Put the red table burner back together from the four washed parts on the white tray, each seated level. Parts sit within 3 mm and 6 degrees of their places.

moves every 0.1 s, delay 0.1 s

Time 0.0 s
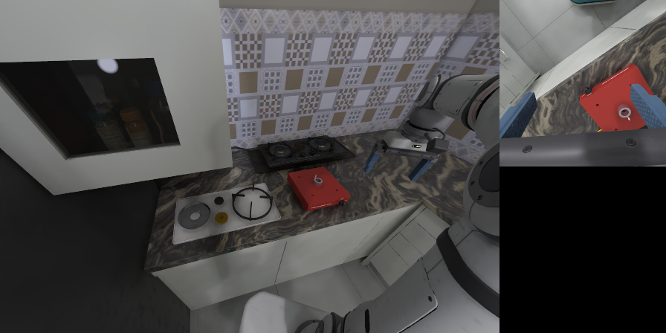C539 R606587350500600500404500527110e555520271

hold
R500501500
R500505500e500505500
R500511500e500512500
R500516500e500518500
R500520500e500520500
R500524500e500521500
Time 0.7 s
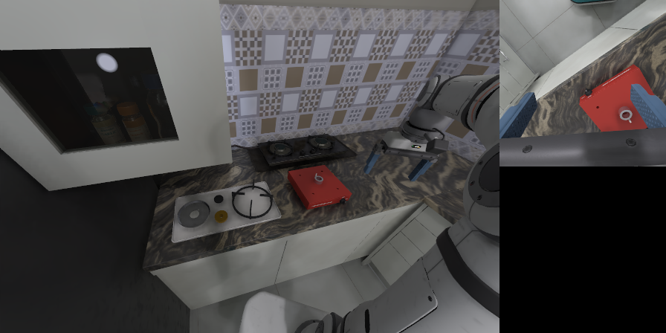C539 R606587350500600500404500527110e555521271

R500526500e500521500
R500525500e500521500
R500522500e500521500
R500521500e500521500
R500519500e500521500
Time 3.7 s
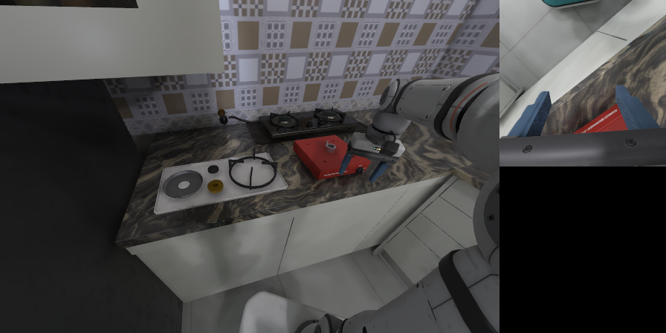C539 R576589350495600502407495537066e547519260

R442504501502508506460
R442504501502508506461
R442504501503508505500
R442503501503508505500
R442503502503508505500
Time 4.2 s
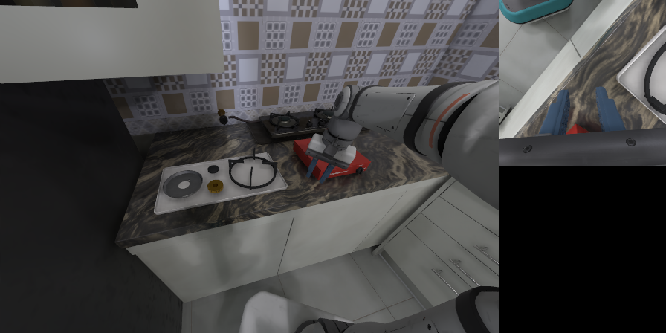C539 R545591351488599508415485550021e546519253

R443503502503508505500
R443503501503508505500
R442503501503508505500
R442503502503508505500
R442503502503508505500
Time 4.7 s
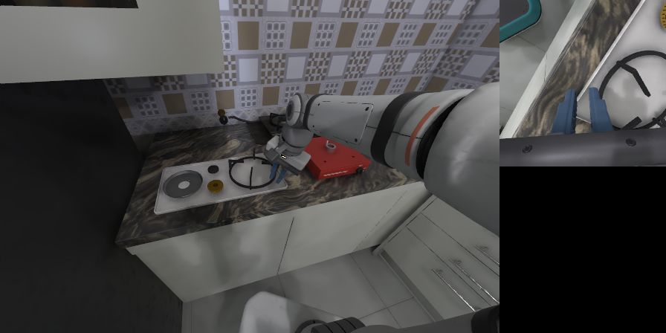C539 R514593351482597515424477561014e547519253

R443503502504508505500
R443503502504508504500
R442503502503508504500
R442503503503507504500
R442503503504507504500
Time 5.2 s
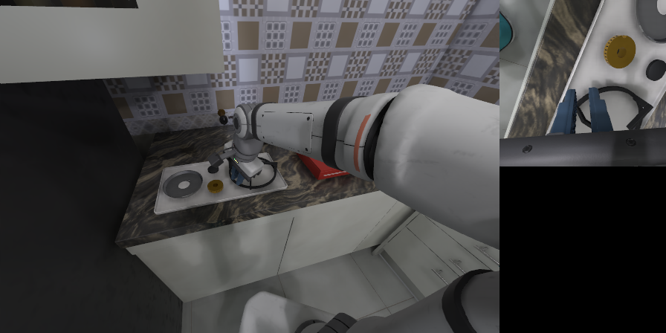C539 R483595351479595524436468570014e543519261

R443503502504508504500
R443505502504508504500
R446510502504507503500
R458520502503504502500
R473528502502502502500
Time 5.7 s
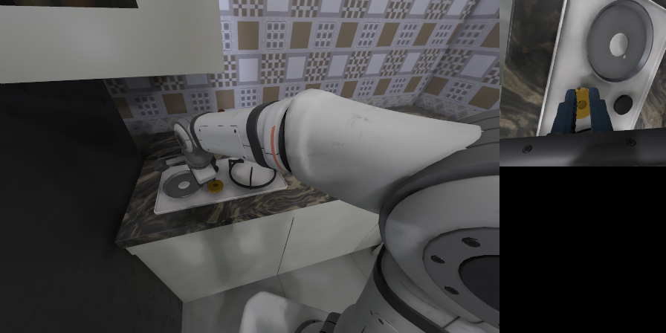C539 R454599352478592533447460575014e531521271

R487527502
R495520501
R499511500
hold
hold
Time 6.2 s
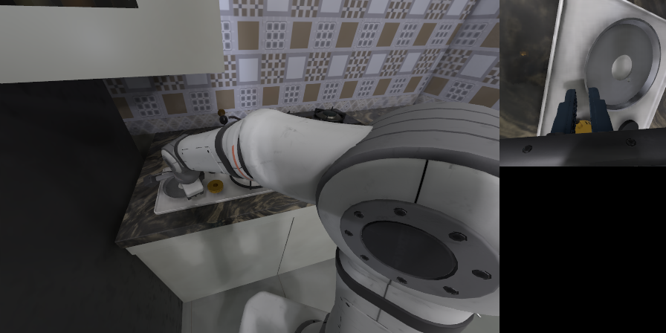C539 R448609352477591534449459575014e527522274

hold
R497506503500501500500
R494513506
R492517508
R493516508
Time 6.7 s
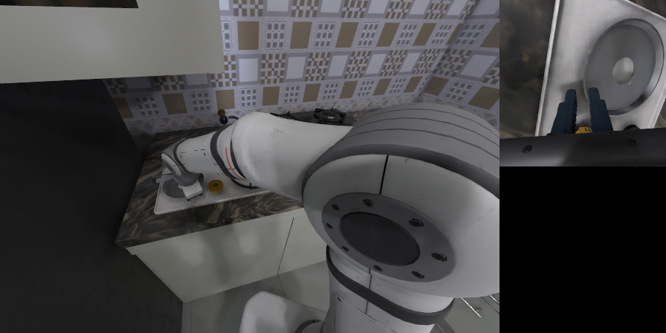C539 R446614354477591534449459576014e524523276

R495514506
R496511504
R498506502
hold
hold
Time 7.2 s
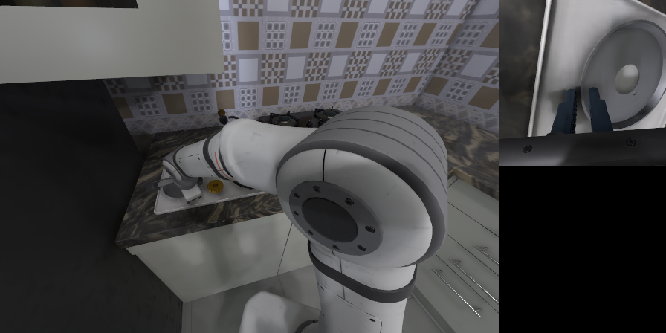C539 R445619356477591534449459576014e521525279

R500500500500500500486
hold
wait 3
R500500500
R500498500
R500494500
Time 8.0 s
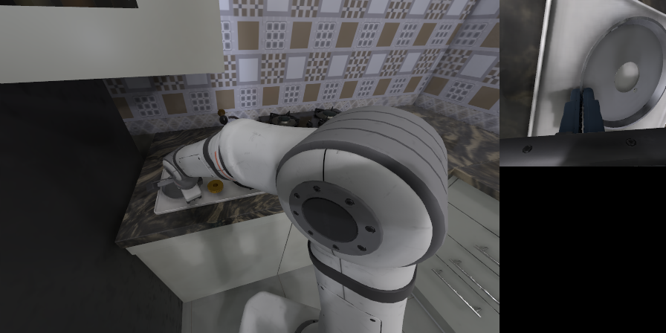C539 R445619356477591534449459576002e521525279

R500490500
R500490500
R500490500
R500490500
R500490500
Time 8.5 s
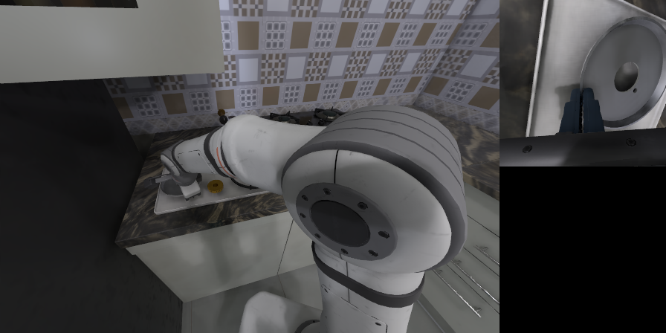C539 R445614356477591534449459576002e523524278

R500491500
R500493500
hold
hold
hold
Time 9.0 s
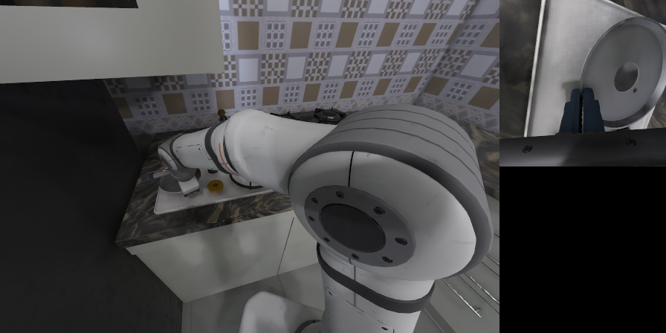C539 R445611356477591534449459576002e523524277

R502490501
R505478502
R514468504500499501500
R524465506500497501500
R537473510501495500500
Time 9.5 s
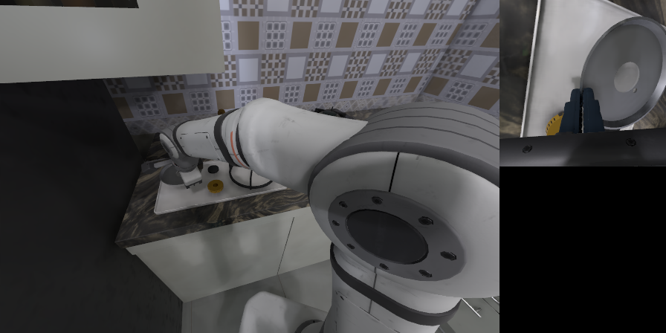C539 R451599358476591534448459575002e529522274

R546485513501494500500
R551495515500494500500
R553499515500495499500
R553500515500495499500
R552500516500494500500
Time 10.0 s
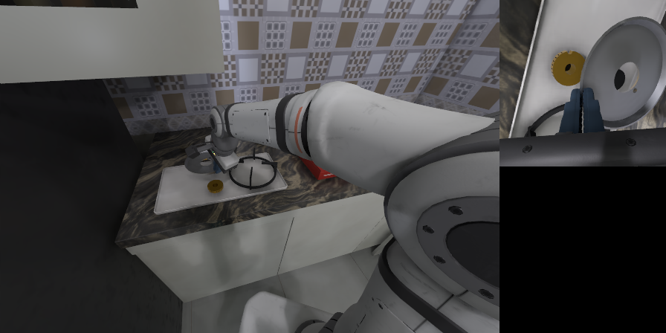C539 R477595366472591531440458568002e539520268

R552500516500494500500
R552500516501494499500
R552500515501494499500
R552500515500494499500
R552500516500494500500
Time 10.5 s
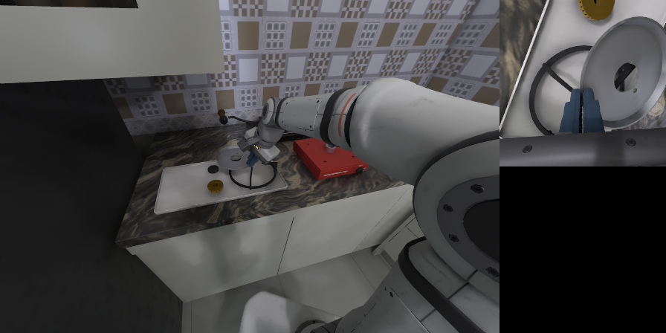C539 R505595374469591528433458561002e543520269

R552500517500494500500
R552500517501494499500
R551500517501494499500
R551499516500494500500
R552498516500493500500
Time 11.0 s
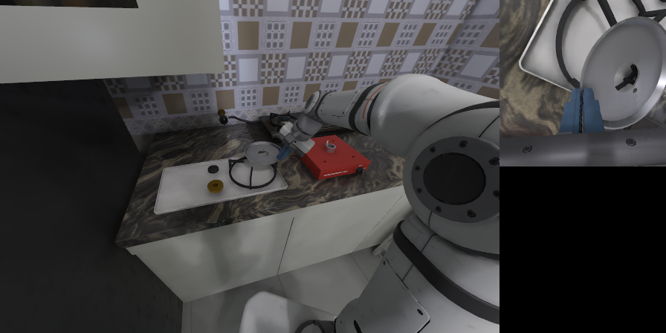C539 R533595383465591524426458552002e548521278

R552498517500493499500
R552497517500494499500
R552496517500494500500
R552495517501494500500
R551495517501494500500
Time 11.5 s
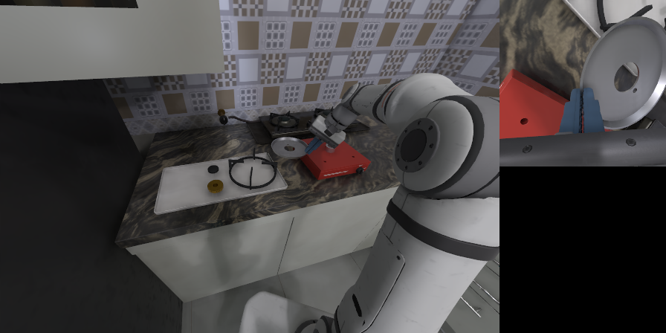C539 R562593392463591520420458543002e557526292

R551495517500494500500
R552494517500494500500
R552493517500494500500
R551492517500494500500
R550493516500495500500
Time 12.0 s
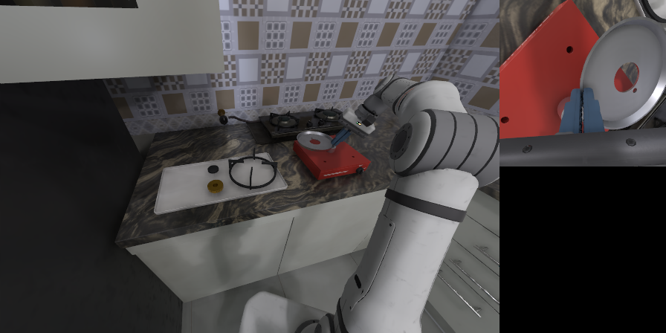C539 R589590402461591515416458533002e572537308

R546496514501497499500
R538500511
R524506507500499500500
R513511504
R505508502
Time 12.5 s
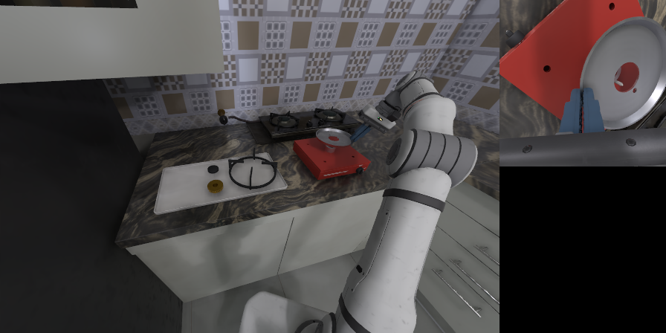C539 R606592407460591514414458530002e583549318

R501502500
hold
hold
hold
R499501500
R498503499
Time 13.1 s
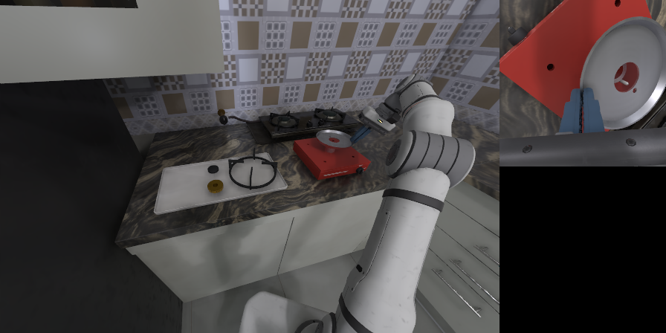C539 R607592407461591514414458530002e583549318

R497504499
R498504499
R499504500
R499504500
hold
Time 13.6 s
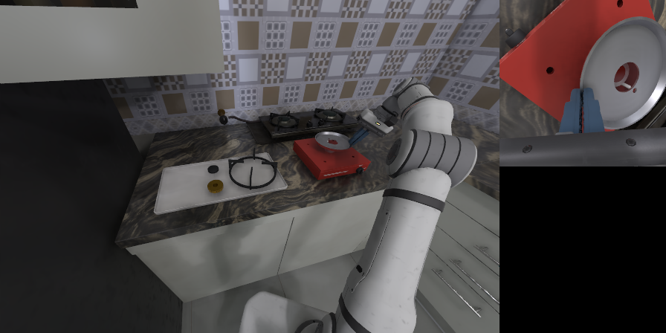C539 R606595407461591514414458530002e582548318

hold
hold
R500503499
R500507499
R500509500
R500509500
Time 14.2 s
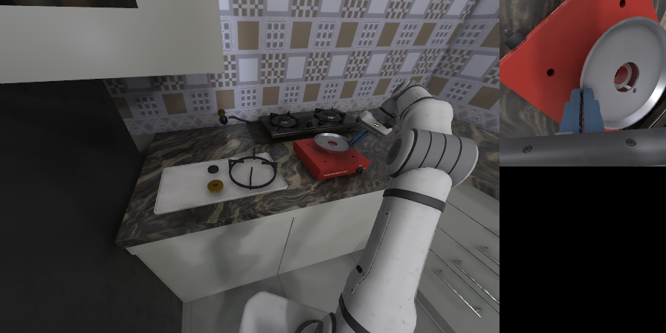C539 R606597406461591514414458530002e582548317

R500509500
R500508500
R500508500
R500508499
R500508499
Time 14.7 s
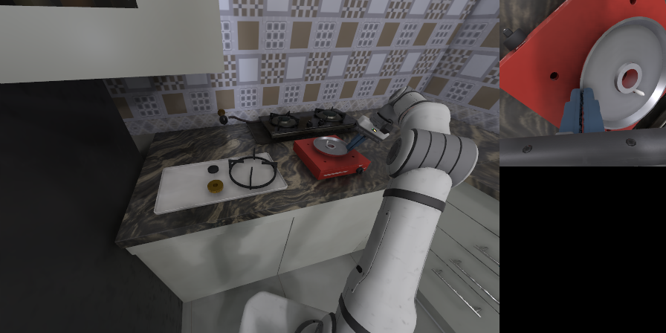C539 R606602407461591514414458530002e582548317

R500507500
R500504500
hold
hold
R500500500500500500511
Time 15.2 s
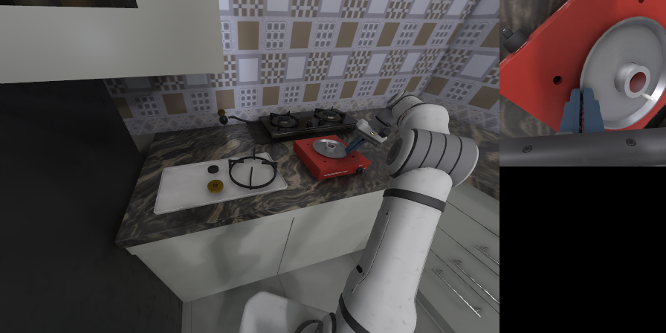C539 R606604407461591514414458530002e582548317

hold
hold
hold
R502497499
R504491498
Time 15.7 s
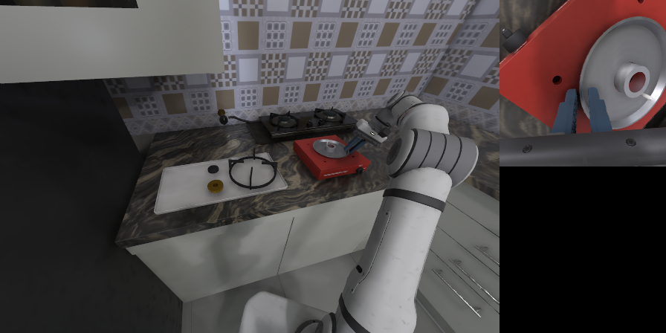C539 R606604406461591514414458530013e582548317

R504484498
R503479499
R502479499
R502484499
R501490499
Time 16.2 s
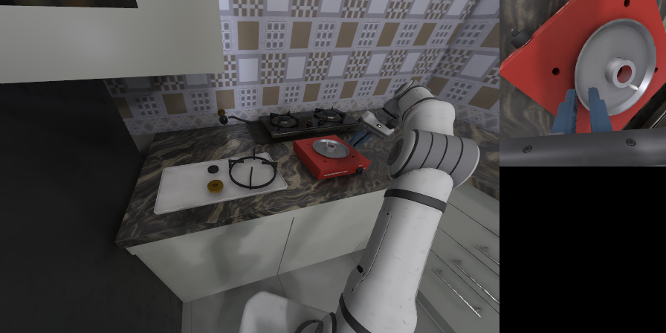C539 R608595406461591514414458530013e583549317

hold
R500499500
hold
hold
R490499497500500500540
R479499494500498500540
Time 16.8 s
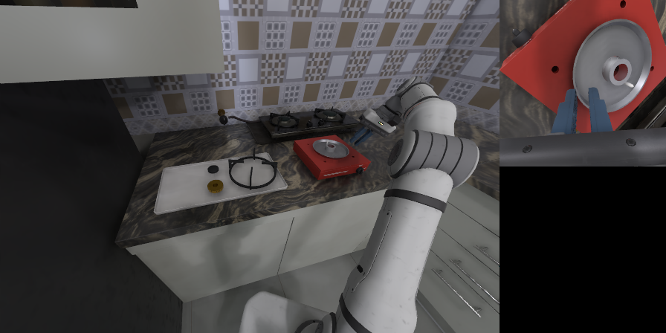C539 R606594405460591514414458530013e582548316

R466498490500493498540
R458499488499488497540
R453499486499485496540
R453498486499483496540
R453498486500482496533
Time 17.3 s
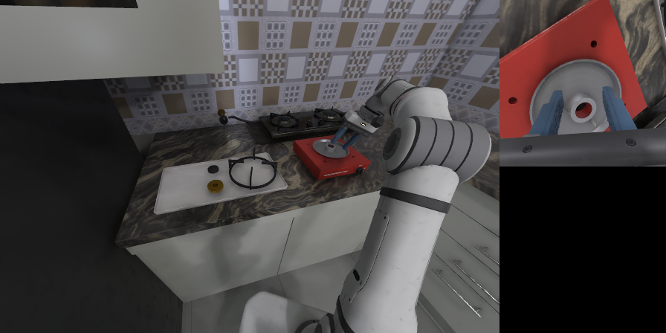C539 R585593399464593505408463511054e569538310

R454499487500481496500
R454500486500481496500
R454500487500481496500
R453500487500482496500
R454500487501482495500
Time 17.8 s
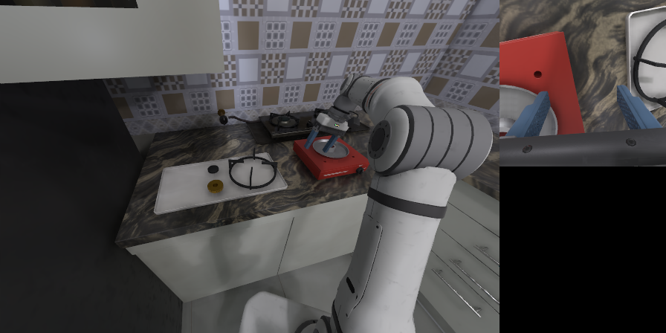C539 R560593392471596494407471478078e557532304

R454501487501482496500
R454500486501482496500
R454501487502481496500
R454501487502481497500
R454502487502482497500
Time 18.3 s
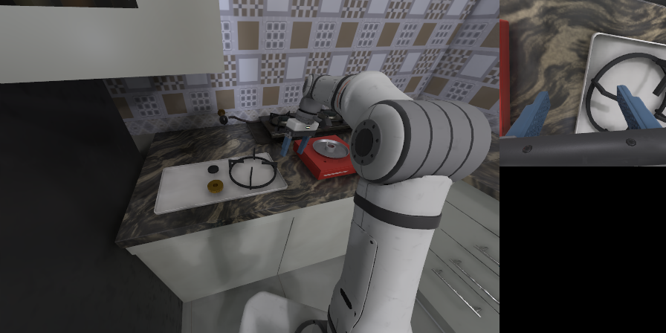C539 R535594385482598489418479446078e546528298

R454502487502482497500
R454501486503482497500
R455501487503482497500
R454502487503482497500
R454503487503482498500
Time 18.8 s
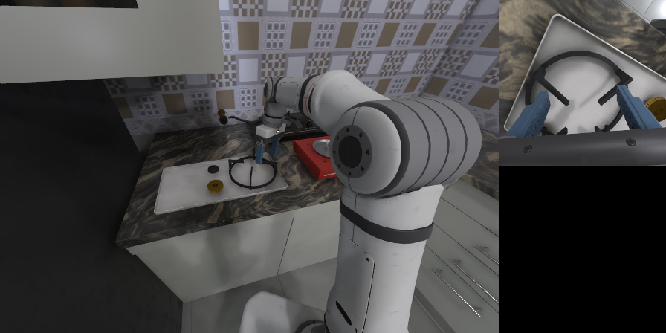C539 R510595378493599490440487421078e537526293

R454502487504481498500
R454501487504481498500
R454501487504482499500
R454502487504482499500
R454504487504482499500
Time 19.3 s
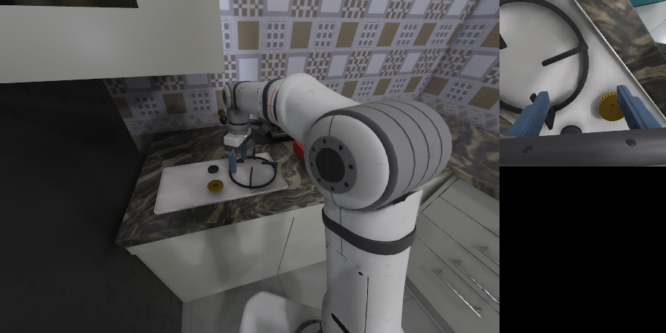C539 R485596370499600496470495405078e529526290

R454508488504484500500
R464518490503488500500
R475525492502493500500
R487525496
R495519499500499501500
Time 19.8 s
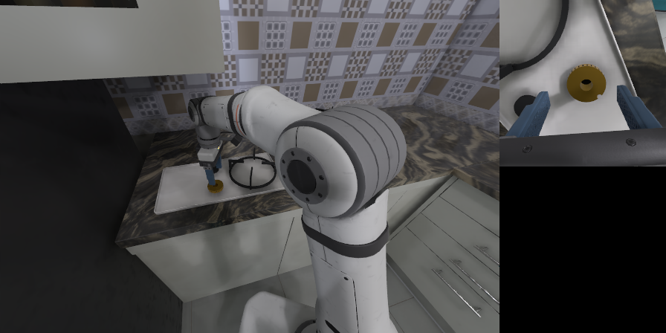C539 R468606365500600500488500401078e522528291

R499509500
hold
R500500500500500500500
R501500500
hold
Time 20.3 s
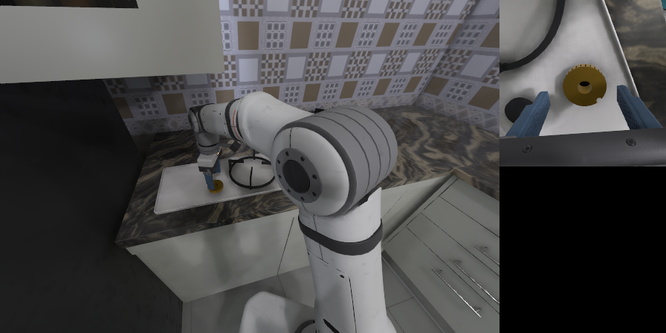C539 R468608365500600500489500401078e522528291

hold
R500499500
R500499500
hold
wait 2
R499506499
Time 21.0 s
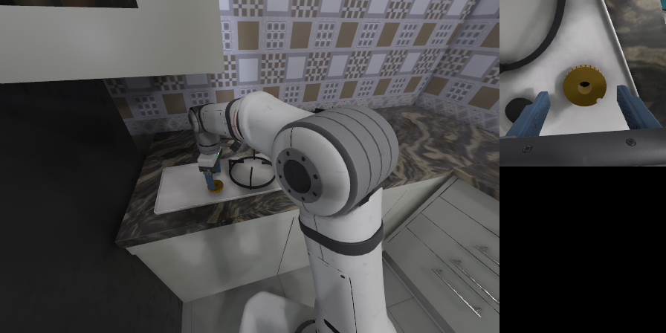C539 R468608365500600500489500401078e522528291

R499513498
R498518499
R499518499
R499515500
R500511500
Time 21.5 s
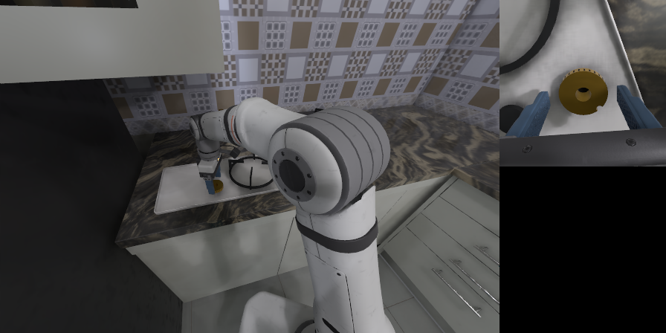C539 R467615365500600500489500401078e520529293

R500507500
hold
hold
hold
R500499500500500500460
R500499500500500500460
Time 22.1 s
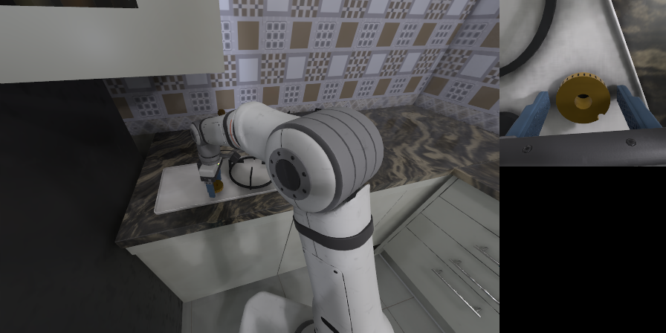C539 R467618365500600500489500401078e520530293

R500500500500500500460
R500500499500500500460
R500500500500500500460
R500500500500500500490
R500498500500500500490
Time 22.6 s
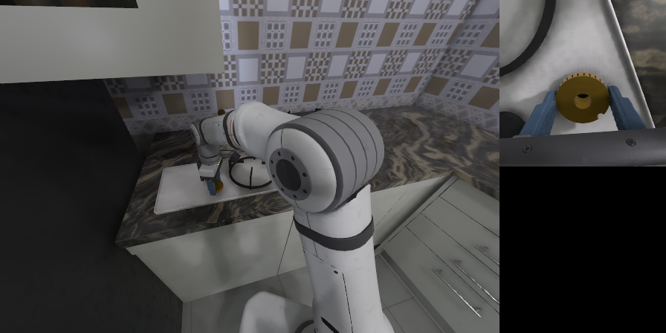C539 R467618365500600500489500401058e520530293

R500494500500500500490
R500490500
R500489500
R500489500
R500489500
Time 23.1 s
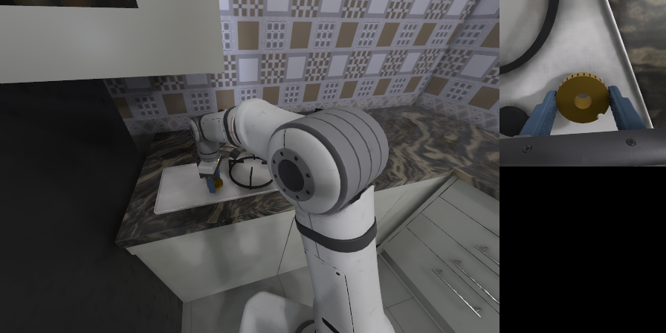C539 R467614365500600500489500401058e521529292

R501489499
R500490500
R500493500
hold
hold
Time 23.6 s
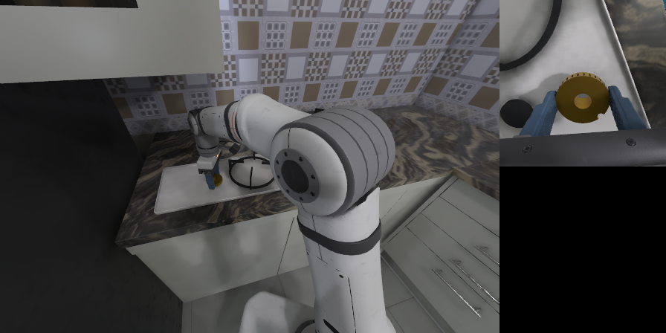C539 R467610365500600500489500401058e521529291

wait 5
R502489501
R506478503500502500500
R516470506500507500500
R526469509500512500500
R533477512500516500500
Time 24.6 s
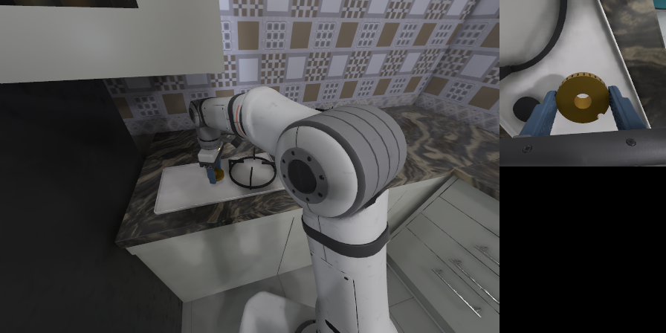C539 R472601367500600500482500402058e525527290

R537488514500519500500
R539496515500520499500
R540498515500520499500
R540498514500519500500
R540499515500519500500
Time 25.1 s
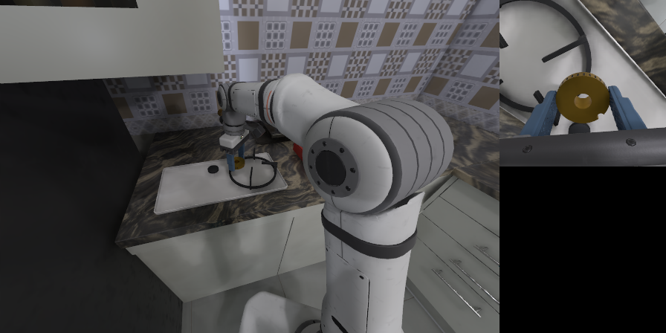C539 R492596375500600500449500414058e532526290

R540499515500519499500
R539499515500520499500
R539498514500520500500
R539498514500519500500
R539498515500519500500
